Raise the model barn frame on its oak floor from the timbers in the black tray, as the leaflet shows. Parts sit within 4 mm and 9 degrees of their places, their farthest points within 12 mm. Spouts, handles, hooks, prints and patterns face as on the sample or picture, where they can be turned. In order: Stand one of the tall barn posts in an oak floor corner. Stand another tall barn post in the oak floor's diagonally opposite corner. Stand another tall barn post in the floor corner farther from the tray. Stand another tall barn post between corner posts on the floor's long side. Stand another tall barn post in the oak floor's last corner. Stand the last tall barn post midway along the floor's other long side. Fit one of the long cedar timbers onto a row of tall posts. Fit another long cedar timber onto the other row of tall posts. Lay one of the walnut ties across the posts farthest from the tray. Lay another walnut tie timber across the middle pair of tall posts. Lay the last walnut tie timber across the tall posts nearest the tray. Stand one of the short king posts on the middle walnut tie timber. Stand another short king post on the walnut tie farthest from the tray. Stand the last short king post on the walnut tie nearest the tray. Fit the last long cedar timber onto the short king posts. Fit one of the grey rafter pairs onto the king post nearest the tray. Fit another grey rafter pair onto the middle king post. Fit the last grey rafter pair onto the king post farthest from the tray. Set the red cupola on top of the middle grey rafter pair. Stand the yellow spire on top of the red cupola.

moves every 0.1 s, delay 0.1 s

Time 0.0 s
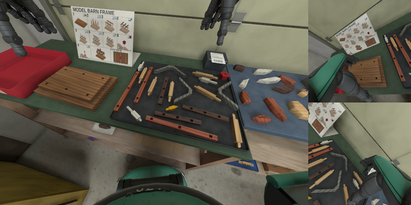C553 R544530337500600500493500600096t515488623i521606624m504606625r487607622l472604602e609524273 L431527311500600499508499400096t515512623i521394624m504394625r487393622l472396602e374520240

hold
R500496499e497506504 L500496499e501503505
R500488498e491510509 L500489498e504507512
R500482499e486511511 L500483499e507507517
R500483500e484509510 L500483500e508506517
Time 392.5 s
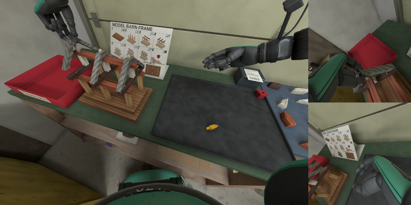C551 R551553335413549492508529595030t515525625i524569626m506569625r490540566l479539559e602479245 L422539354496600500593504463014t515465626i521435628m503435628r490460567l478461559e401505273

L500504499
L500503499
L500501500
hold
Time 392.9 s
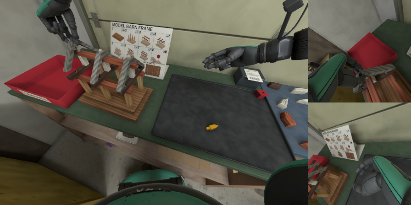C551 R551553335413549492508529595030t515525625i524569626m506569625r490540566l479539559e602479245 L422541354496600500593504463014t515465626i521435628m503435628r490460567l478461559e401506273

hold
L500500500
hold
L500501500
L500503500
L500505500
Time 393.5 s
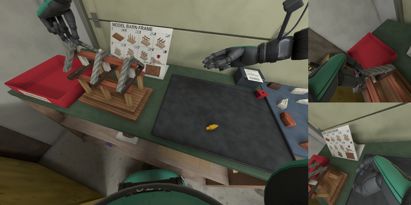C551 R551553335413549492508529595030t515525625i524569626m506569625r490540566l479539559e602479245 L422541354496600500593504463014t514464626i521435628m503435628r490460567l478461559e401506273

L499506500
L499506500
L499506500501500500500
L499506500
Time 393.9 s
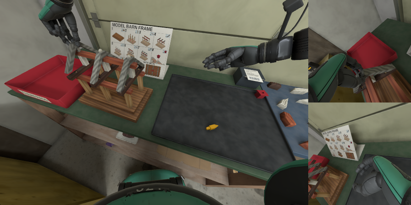C551 R551553335413549492508529595030t515525625i524569626m506569625r490540566l479539559e602479245 L422543354496600500593504463014t514464626i521435628m503435628r490460567l478461559e400507273

L499506499
L499507500
L499507500
L500507500
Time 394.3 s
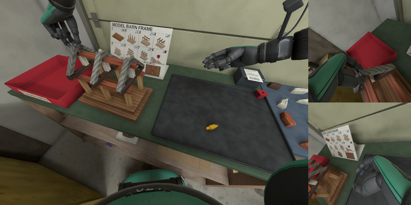C551 R551553335413549492508529595030t515525625i524569626m506569625r490540566l479539559e602479245 L422545354496600501593504463014t515464626i521435628m503435628r490460567l478461559e399508273

L500506500
L499505500
L499505500
L499505500500500500500
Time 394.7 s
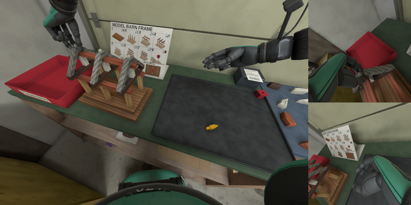C551 R551553335413549492508529595030t515525625i524569626m506569625r490540566l479539559e602479245 L422547354496600501593504463014t515464626i521435628m503435628r490460567l478461559e399509273

hold
L499500501
hold
hold
hold
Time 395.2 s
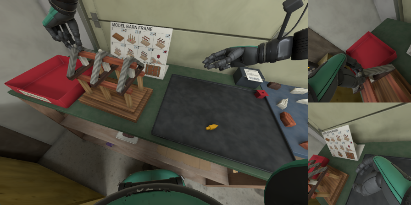C551 R551553335413549492508529595030t515525625i524569626m506569625r490540566l479539559e602479245 L421547354496600501593504463014t514465626i521435628m503435628r490460567l478461559e399509273

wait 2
Rt500496500i500504500m500504500 L500501500t499497499i500505499m500506498
Rt500490500i500509500m500509500 Lt500499500i500501500m500501500
Rt500486500i500513500m500514500 Lt500501500i500499500m500499500
Li500498500m500498500
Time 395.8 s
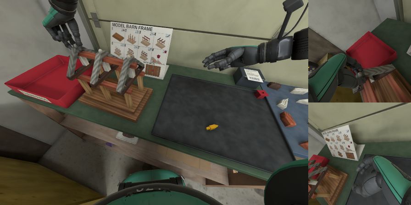C551 R551553335413549492508529595041t515519625i524575626m506575625r490540566l479539559e602479245 L421547354496600501593504463017t514467626i521435628m503435628r490460567l478461559e399509273

Rm500506500 Lt500501500i499497500m500497500
Lt500502500i499497500m500497500
Lt501509499i500496499m501494499
Lt501511498i502493498m502491498
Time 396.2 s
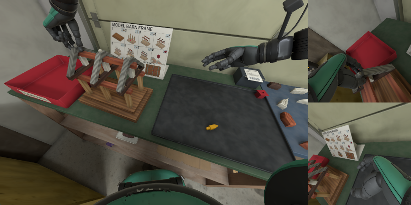C551 R551553335413549492508529595058t515510625i524583626m506583625r490540566l479539559e602479245 L422547354496600501593504463022t514468626i520431628m503432628r490460567l478461559e399509273

Lt501510498i502495498
Li502498499m502497499
Lt500502500m501502499
Li501501500m501504499
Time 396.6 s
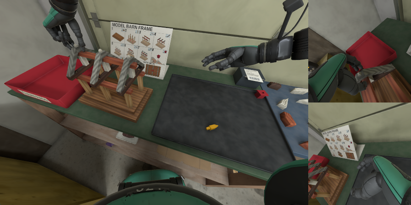C551 R551553335413549492508529595058t515510625i524583626m506583625r490540566l479539559e602479245 L422547354496600501593504463038t515479624i523427626m506424626r490460567l478461559e399509273

hold
hold
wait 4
R505499501502501498500 L500497500
R517498504507503495500 L500491500
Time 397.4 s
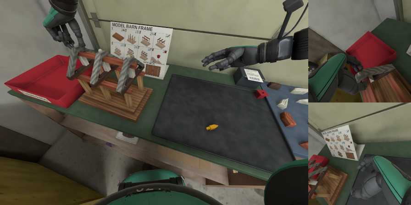C551 R551553335413549492508529595058t515510625i524583626m506583625r490540566l479539559e602479245 L422547354496600501593504463036t515479625i523427626m506428625r490460567l478461559e399509273

R531496507512506490500 L499484499500502500500
R544496509517508486500 L498477496500505500500
R551496510520510483500 L496476493500511500500
R553498511521511482500 L493482490499519500500
